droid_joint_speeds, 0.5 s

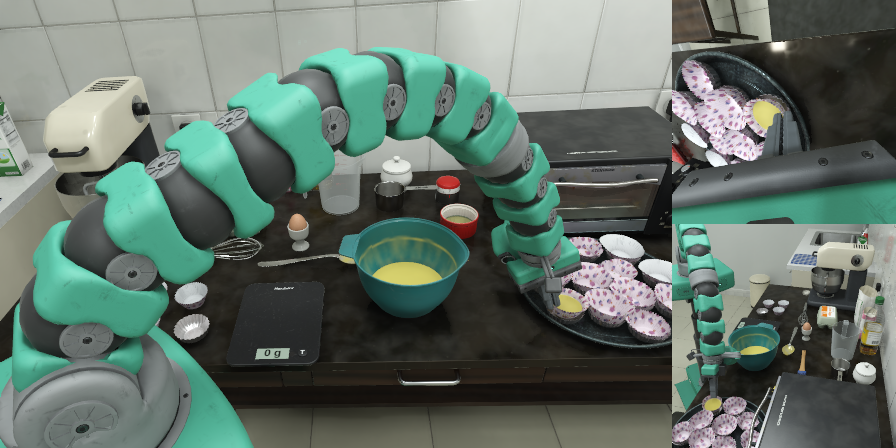R joints 15 23 -3 16 -15 9 -53, 731 -184 54, 28 -20 -94, -77 54 -34, 2. Torso joints 428. Camera 18 -420 698, 54 63 -56, 73 -68 -6

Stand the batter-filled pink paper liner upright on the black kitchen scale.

[0.21, -0.09, -0.26, 0.10, -0.24, -0.11, 0.55, 0.96, 0.000]
